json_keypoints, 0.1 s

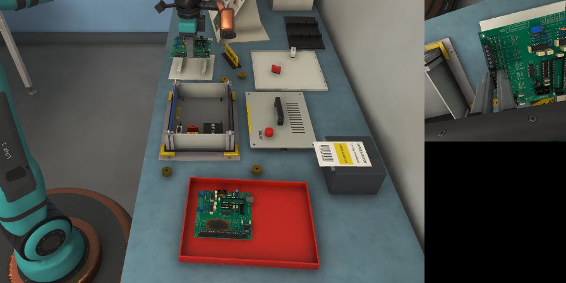R 409 487 89, 0 0 -100, -6 100 0, 7. Camera 582 -466 671, -8 70 -70, 99 11 0
{"arm": {"points": [408.8, 487.0, 208.8, 409.4, 473.4, 88.8, 407.9, 500.7, 88.8]}}

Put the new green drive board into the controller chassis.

{"arm": {"points": [423.1, 436.1, 254.7, 423.6, 426.2, 134.7, 422.2, 446.1, 134.8]}}
